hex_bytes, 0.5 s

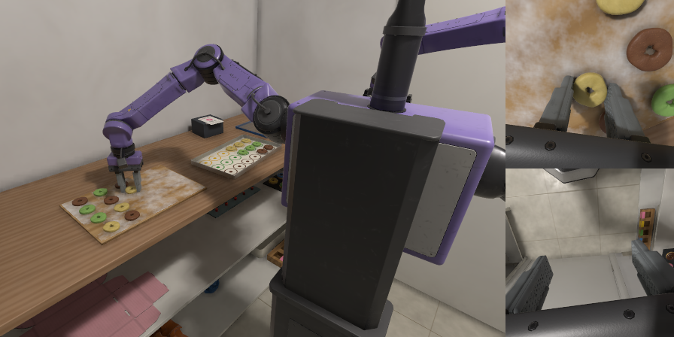R 383 267 831, 0 100 0, -82 0 57, 94. L -396 511 835, 0 100 0, -99 0 -14, 38. Base. Camera 534, 1 46 89, 100 -2 0

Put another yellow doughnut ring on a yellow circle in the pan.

8008008008008008000005534FC63E7FE7FC9EF9B6800800800
